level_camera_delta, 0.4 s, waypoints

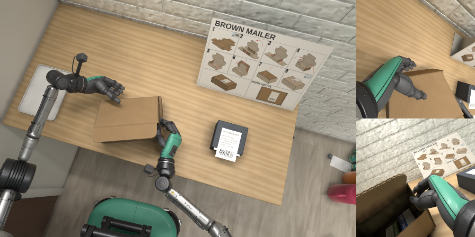R -67 912 219, -47 37 80, 76 -30 58, 1, tips 19 40 124, 21 59 127, 4 52 124, -12 48 121, -27 50 110. L -222 901 332, 79 47 -39, 5 -69 -72, 85, tips 15 3 125, 21 -97 126, 4 -97 126, -12 -97 121, -28 -97 106. Base. Camera 1874, 0 97 25, 100 0 0

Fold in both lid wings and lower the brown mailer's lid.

R500502500499499500499t497508497i500491497m500500500r500500500l500501500 L509518493501499500500i500500500m500500500r500500500l500499500 B500500500
